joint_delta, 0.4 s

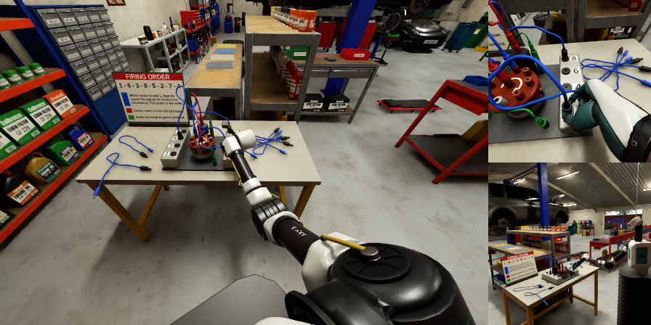R joints 40 9 67 4 -63 62, 688 -309 99, 39 45 -80, 63 -77 -13, 5, tips 15 34 123, 16 65 125, 7 45 63, -10 43 56, -22 42 51. Torso joints 365. Base. Head -30 42. Camera 74 -45 652, 63 -37 -69, -50 -87 1

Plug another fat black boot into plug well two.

R510511489547489454495t504536481i508453472m500500500r500500500l500500500 B500500500
